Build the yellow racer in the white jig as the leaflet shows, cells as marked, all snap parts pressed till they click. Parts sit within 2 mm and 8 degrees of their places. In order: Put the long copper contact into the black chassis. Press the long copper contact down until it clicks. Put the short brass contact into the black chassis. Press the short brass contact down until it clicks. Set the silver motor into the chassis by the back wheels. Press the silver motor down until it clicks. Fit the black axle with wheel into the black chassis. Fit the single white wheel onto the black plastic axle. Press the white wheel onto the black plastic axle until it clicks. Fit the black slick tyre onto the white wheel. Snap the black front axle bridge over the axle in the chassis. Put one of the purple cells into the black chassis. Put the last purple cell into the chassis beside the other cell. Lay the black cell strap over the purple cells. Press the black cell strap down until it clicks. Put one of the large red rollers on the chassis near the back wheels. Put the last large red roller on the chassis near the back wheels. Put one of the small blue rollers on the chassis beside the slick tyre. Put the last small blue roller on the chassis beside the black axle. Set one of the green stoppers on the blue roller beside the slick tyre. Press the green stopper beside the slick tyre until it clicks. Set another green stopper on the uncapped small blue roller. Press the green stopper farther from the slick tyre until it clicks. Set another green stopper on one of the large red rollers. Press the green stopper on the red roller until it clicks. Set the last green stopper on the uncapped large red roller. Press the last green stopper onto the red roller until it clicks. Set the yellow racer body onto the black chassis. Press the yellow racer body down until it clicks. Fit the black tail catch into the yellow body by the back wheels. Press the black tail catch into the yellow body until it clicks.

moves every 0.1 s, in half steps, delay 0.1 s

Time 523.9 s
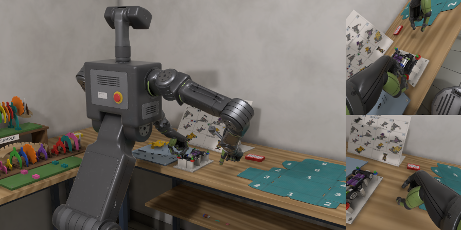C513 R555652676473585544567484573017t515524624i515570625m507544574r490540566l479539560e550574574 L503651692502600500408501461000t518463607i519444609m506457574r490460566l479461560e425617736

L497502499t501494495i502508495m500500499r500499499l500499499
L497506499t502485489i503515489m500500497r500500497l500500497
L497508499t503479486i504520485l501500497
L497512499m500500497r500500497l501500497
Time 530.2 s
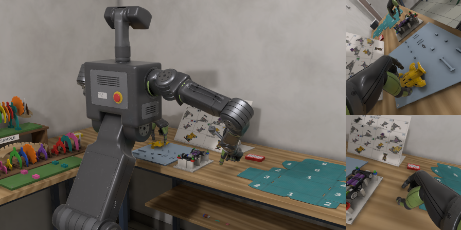C513 R555652677473586544567484573017t515524624i515570625m507544574r490540566l479539560e550574574 L478654766501600500419501558042t515492624i515414626m506457575r490460566l478461560e391584763

L497522499
L497520499
L498512501
hold
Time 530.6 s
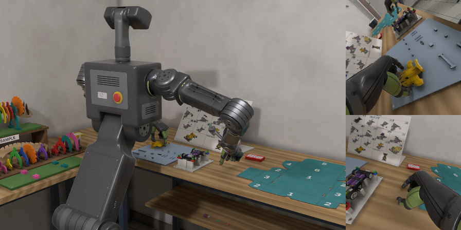C513 R555652676473586544567484573017t515524624i515570625m507544574r490540566l479539560e550574574 L478659767501600501419500558042t515492624i515414626m506457575r490460566l478461560e392587762

hold
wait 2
Lt500494500i499504500
hold
Li500504500
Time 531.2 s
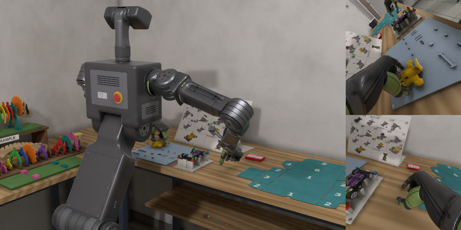C513 R555652676473586544567484573017t515524624i515570625m507544574r490540566l479539560e550574574 L478659767501600501419500558038t515489624i515416626m506457575r490460566l478461560e392587762

Lt500496500i500505500
hold
Lt500497500i500505500
Lt501499500i501502500
Lt501495499i501506499m500500498r500500498l501500498
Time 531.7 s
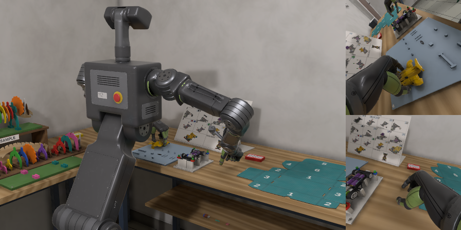C513 R555652676473586544567484573017t515524624i515570625m507544574r490540566l479539560e550574574 L478659767501600501419500558032t514485624i515421626m506457575r490460566l478461560e392587762

Lt501492499i501508499m500500497r500500497l501500497
Lm500500497
Lt500490499i500509499m500500497r500500497l501500497
Lm500500497r500500497
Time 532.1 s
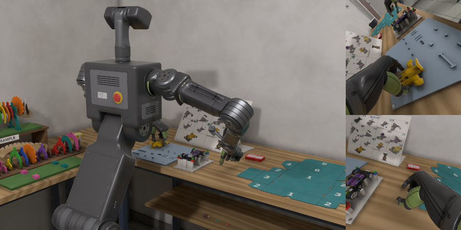C513 R555652676473586544567484573017t515524624i515570625m507544574r490540566l479539560e550574574 L478659767501600501419500558030t515484624i515423625m506457572r491460564l479461557e392587762

Lm500500497l500500498
L499496498m500500497r500500497l500500498
L499488498
L502478495i501508499m500500497r499500497l500499498
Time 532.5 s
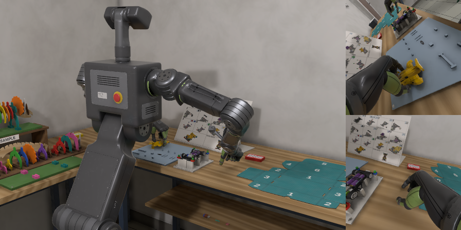C513 R555652677473586544567484573017t515524624i515570625m507544574r490540566l479539560e550574574 L478659766501600501419500558028t515483624i515423625m506457568r491460560l479461554e392587762

L515474476
L529472456m500500497r500499498l500499498
L543472435e524488508
L553474420498500501500e536490508
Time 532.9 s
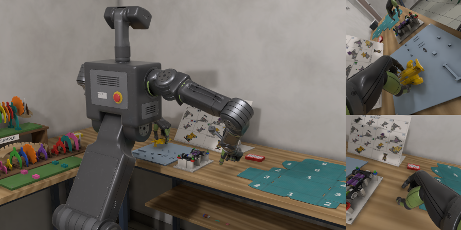C513 R555652677473586544567484573017t515524624i515570625m507544574r490540566l479539560e550574574 L483653760501600501419500558028t515483624i515424625m506457565r490460558l479460552e393586763

L557476411m500499498r499499499l500499499e548496506
L560476408
L562474407
L560476408m500499500r500499499
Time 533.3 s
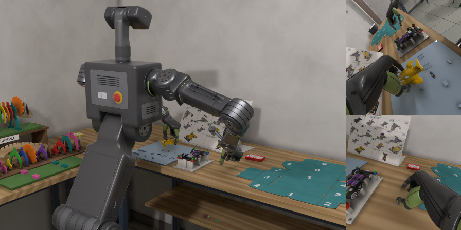C513 R555652676472586544567484573017t515524624i515570625m507544574r490540566l479539560e550574574 L496648740501600500419500559028t515482624i515424625m506456563r490459557l478459551e403584764

L558476408498500501500
L560476408e580498489
L560478408
L559482410500500500500
